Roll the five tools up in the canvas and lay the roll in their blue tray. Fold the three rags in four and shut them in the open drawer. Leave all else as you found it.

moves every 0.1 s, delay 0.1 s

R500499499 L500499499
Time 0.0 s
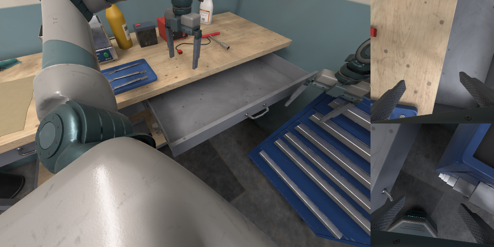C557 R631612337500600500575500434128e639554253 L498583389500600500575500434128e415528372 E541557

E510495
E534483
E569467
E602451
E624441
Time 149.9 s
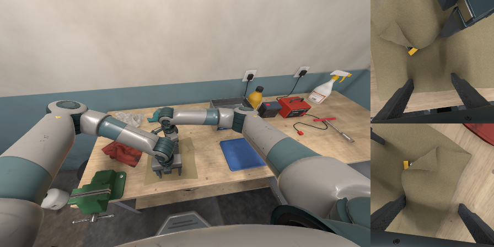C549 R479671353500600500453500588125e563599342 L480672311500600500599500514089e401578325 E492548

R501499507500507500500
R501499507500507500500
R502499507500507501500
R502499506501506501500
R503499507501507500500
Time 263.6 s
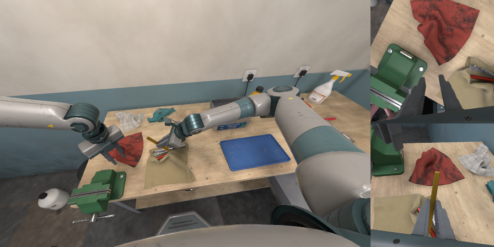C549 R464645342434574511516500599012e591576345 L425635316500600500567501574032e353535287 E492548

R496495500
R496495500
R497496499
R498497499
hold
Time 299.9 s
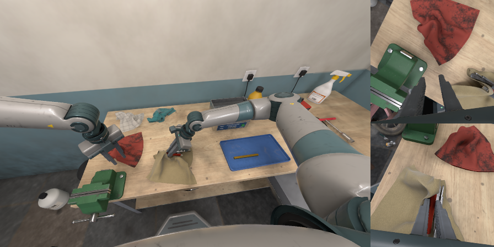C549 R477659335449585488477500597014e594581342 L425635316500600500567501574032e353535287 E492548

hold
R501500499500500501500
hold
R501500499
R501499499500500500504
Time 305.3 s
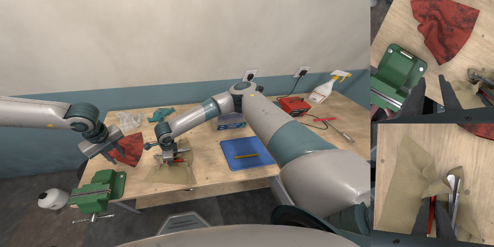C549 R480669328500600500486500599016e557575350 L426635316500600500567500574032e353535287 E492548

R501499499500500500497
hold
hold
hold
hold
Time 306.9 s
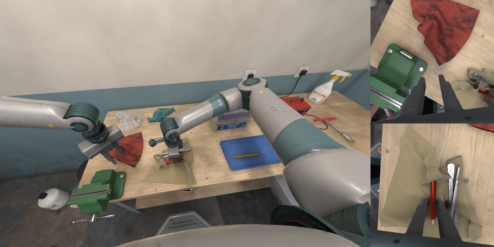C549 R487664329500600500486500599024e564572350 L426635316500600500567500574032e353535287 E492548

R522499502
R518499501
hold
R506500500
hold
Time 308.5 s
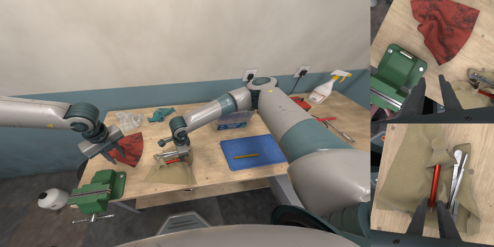C549 R494665332500600500473500596024e573571350 L426635316500600500567501574032e353535287 E492548

R501500499
R501501499
R501503499
R501505499
R501506499
R501507499e498502500
R501506499
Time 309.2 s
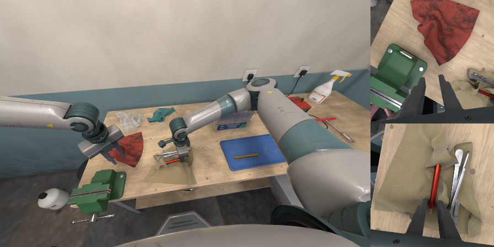C549 R495667332501600500473500596024e572572350 L426635316500600500567501574032e353535287 E492548

R500506499
R500505499
R501505499
hold
hold
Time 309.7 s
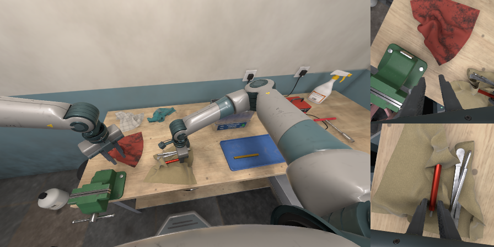C549 R494670332500600500473500596024e572573350 L426635316500600500567501574032e353535287 E492548

R501500499
hold
hold
R501499499500500500492
hold
R501499499500500500493
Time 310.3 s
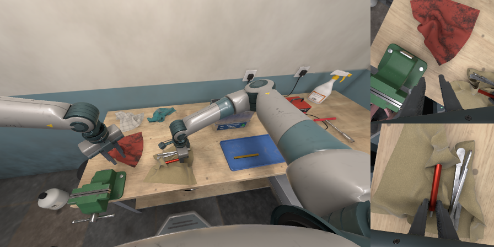C549 R494670332500600500473500596016e572573350 L426635316500600500567500574032e353535287 E492548

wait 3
R501499499500500500494
hold
hold
R501498499500500502500
R501497499500501504500
R501495499499501506500
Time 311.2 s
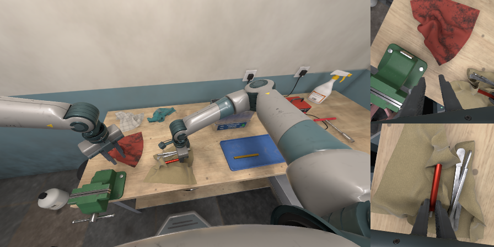C549 R494670332500600500473500596014e572573350 L426635316500600500567500574032e353535287 E492548

R501494499498501507500
R501493499497501509500
R501493499497501510500
R500493499497501511500
R500493499497501510500
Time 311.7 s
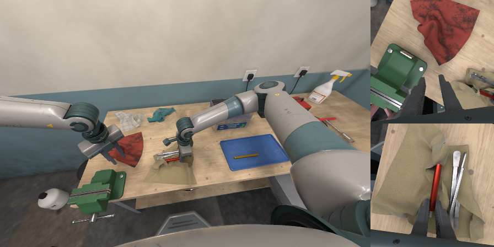C549 R494668332489599497474500597014e580573348 L426635316500600500567500574032e353535287 E492548

R500493499497501510500
R500493499498501510500
R500493499498501511500
R499494499498502512500
R498495499497502513500
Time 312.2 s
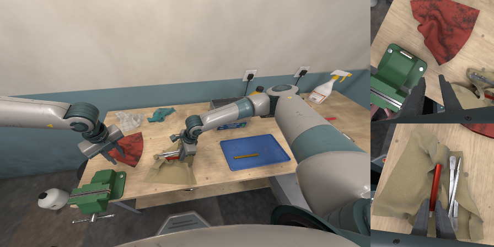C549 R494665332474596494476500597014e591575345 L425635316500600500567500574032e353535287 E492548

R497495499497502513500
R496495499497502513500
R496495498497502513500
R495495498497502513500
R495494498498502512500
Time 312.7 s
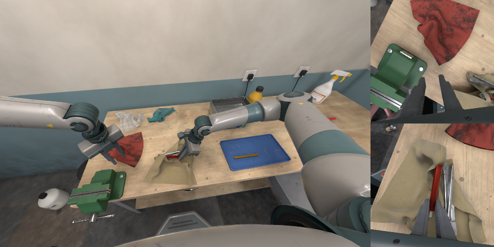C549 R492664332458590491479500598014e601579340 L425635316500600500567501574032e353535287 E492548

R494495498498501511500
R494495499498501509500
R494495498499501507500
R494495498499501505500
R494495498
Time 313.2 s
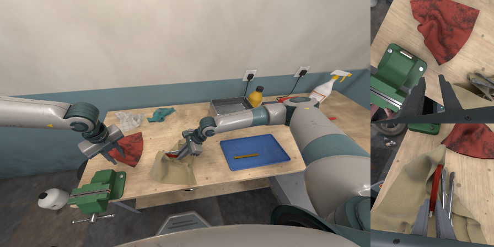C549 R490663332447584489480501598014e607582337 L425635316500600500567501574032e353535287 E492548

R493495498
R502500499500500500500
hold
hold
hold
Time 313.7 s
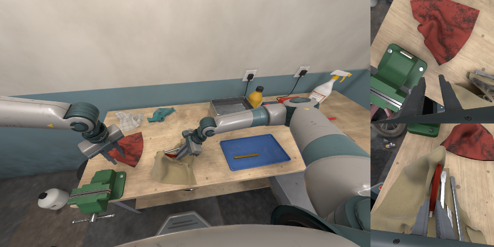C549 R489662332446583489481500598014e607583336 L425635316500600500567501574032e353535287 E492548

hold
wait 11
R499498499500500504500
R498498499499500506500
R496498498499500508500
R495498497498500509500
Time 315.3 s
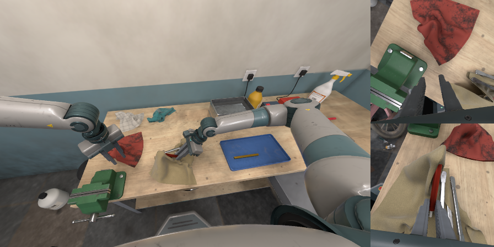C549 R489662332445583489481500598014e608584335 L425635316500600500567501574032e353535287 E492548

R494497497498500511500
R493497498498500512500
R493497497498500512500
R493497498498500512500
R493496498498500512500
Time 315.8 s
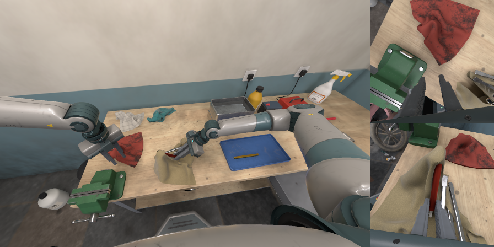C549 R486662331433573486480500598014e612587332 L425635316500600500567501574032e353535287 E492548

R493497498498500512500
R492496497499500511500
R492497497499500510500
R492496497499500510500
R492497497498500510500
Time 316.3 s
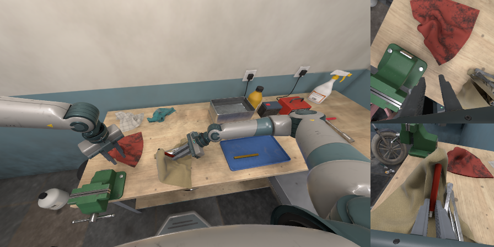C549 R483661331423562485480500598014e615592328 L425635316500600500567501574032e353535287 E492548

R491496497498500510500e501517491
R491497497498500510500
R490496497499500510500
R491496497499500510500
R492496497499500509500
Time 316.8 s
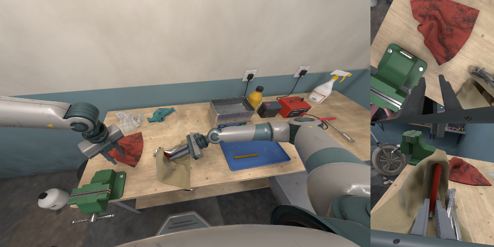C549 R480660330415551483480500598014e615599324 L425635316500600500567501574032e353535287 E492548

R493496497498500508500
R494497498499500507500
R496498498499501506500
R497498499
R499498499
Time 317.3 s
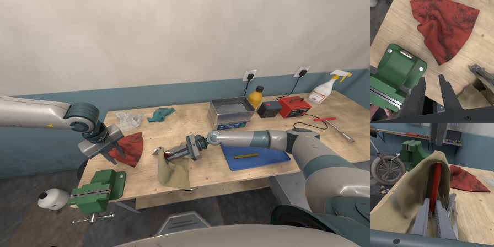C549 R477659330411541482480500598014e615608319 L425635316500600500567501574032e353535287 E492548

hold
hold
hold
hold
hold
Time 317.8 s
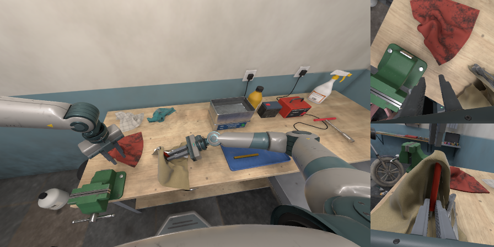C549 R476659330410540483481500598014e616609318 L425635316500600500567501574032e353535287 E492548

R499498498500499500500
hold
hold
hold
hold
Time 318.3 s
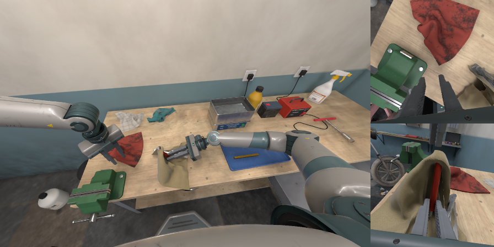C549 R476659330410540482480500598014e615609318 L425635316500600500567501574032e353535287 E492548

hold
hold
hold
hold
hold
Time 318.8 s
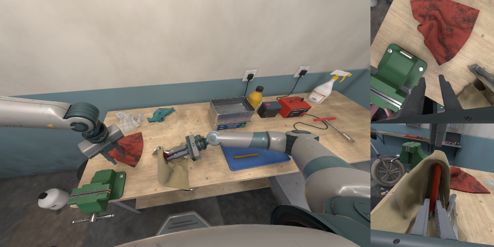C549 R476659330410540482480500598014e615609318 L425635316500600500567501574032e353535287 E492548

L504496500500497498497
L508492502500493497496
L512488503500489495500
L514485505500486494500
L516483505499485493500
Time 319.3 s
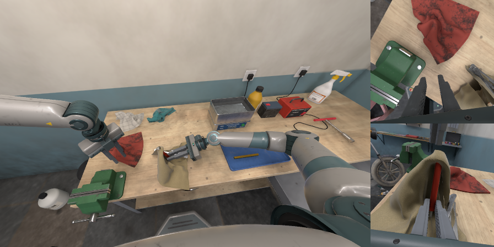C549 R476659330410540482480500598014e615609318 L427633316502600500562499578028e353534287 E492548

L517482506499483492497
L519482506499483491500
L520483506500482491500
L521484506500482491500e501496499
L521486506499483492500
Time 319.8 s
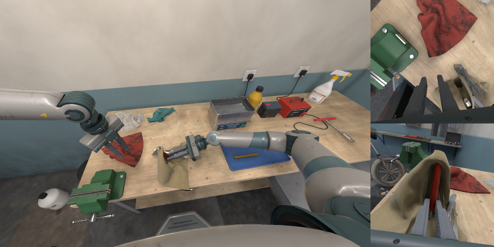C549 R476659330410540482480500598014e615609318 L434626319514599500541494591025e352533285 E492548

L521490506499484492500
L522493506498485492500
L523498506498485492500
L524500506498485492500
L527503506498485492500
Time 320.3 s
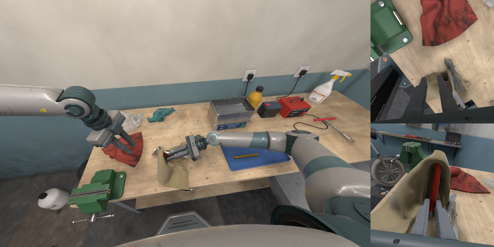C549 R476659330410540482480500598014e615609318 L443622322524597503518493598025e353533286 E492548

L529504506497485492500
L530505506497485492500e511507517
L529506506497485493500e511506517
L528506506497487493500e510506516
L525506505497488494500
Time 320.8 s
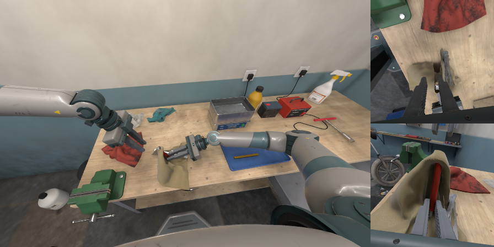C549 R476659330410540482480500598014e615609318 L455624325534594505496496600025e356536292 E492548

L521505504498490494500
L517504503499492496500
L511502501499495497500
R499498498
hold
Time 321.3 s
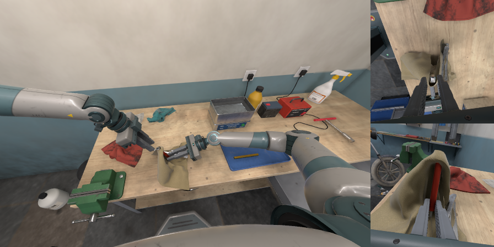C549 R476659330410540482480500598014e615609318 L463627327539592507482501598025e360538297 E492548

hold
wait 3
L499500498
hold
hold
hold
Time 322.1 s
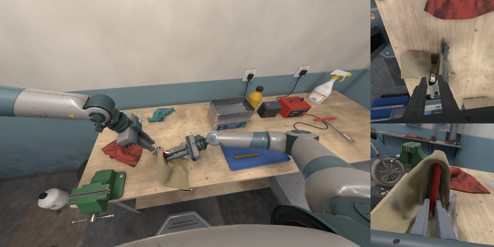C549 R476659330410540482480500598014e615609318 L463627327540591507481501598025e359539297 E492548

L500499499
hold
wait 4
L503501499500500502497
L505503500500500504500
L508505500500500505500
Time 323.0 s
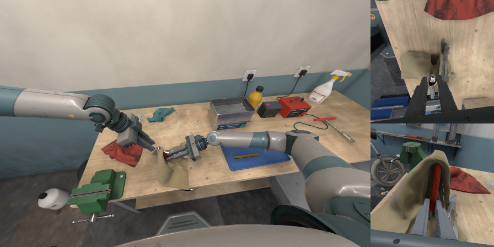C549 R476659330410540482480500598014e615609318 L463627327539592507481501598022e360539298 E492548

L510505501499500506500
L510505500499500506500
L508504500499500505500
L505503499
L502501499500500502500
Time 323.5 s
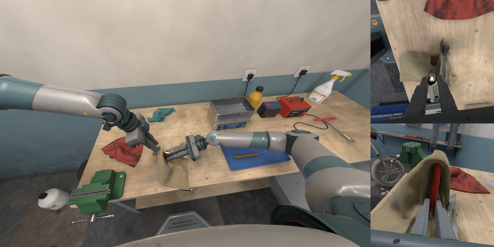C549 R476659330410540482480500598014e615609318 L467629328532595506481501598022e367537305 E492548

hold
hold
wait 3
L500500499
L501501499
L501502499
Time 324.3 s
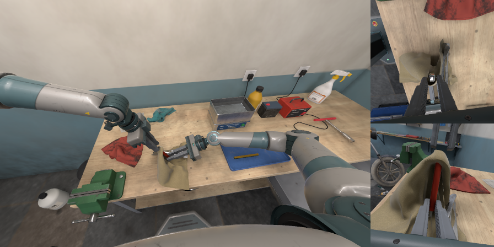C549 R476659330410540482480500598014e615609318 L467630328531595506481500598022e369537306 E492548

L501502499
L501503499
L501503499
L502504498
L502504498
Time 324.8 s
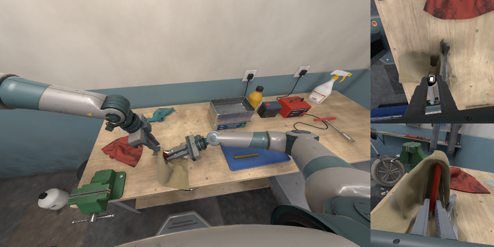C549 R476659330410540482480500598014e615609318 L468631328531595506481500598022e369538307 E492548

L502504499
L502505499
R500498499 L500499499
hold
hold
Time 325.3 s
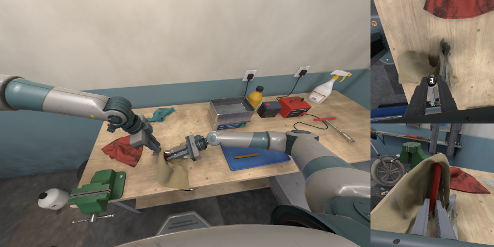C549 R476659330410540482480500598014e615609318 L468633328531595505481501598022e370539308 E492548

hold
hold
hold
hold
hold
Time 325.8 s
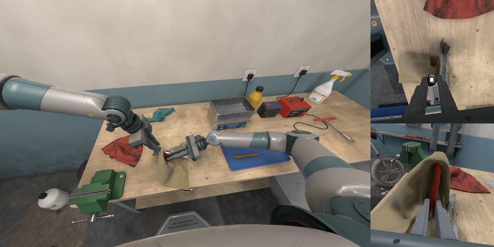C549 R476659330410540482480500598014e615609318 L468632328531595506481500598022e369538307 E492548

hold
hold
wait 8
L499498498500500500503
L499498497500500500505
L499497497
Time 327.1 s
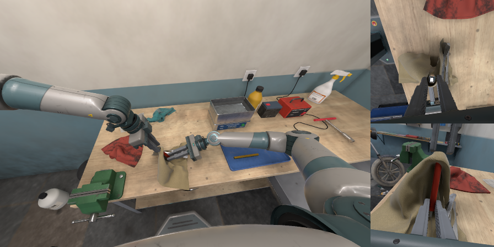C549 R476659330410540482480500598014e615609318 L468632328531595506481500598025e369538307 E492548

L499497497
hold
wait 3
L501500499
L501501499
L501502499
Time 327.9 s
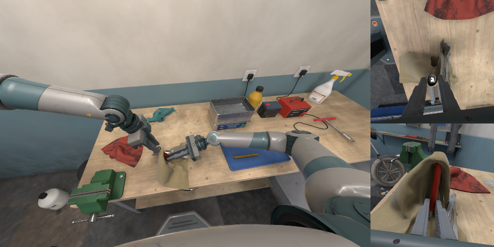C549 R476659330410540482480500598014e615609318 L467631328531595505481500598027e369538307 E492548

L501502498
L501503499
L501503499
L501503499
L501503499
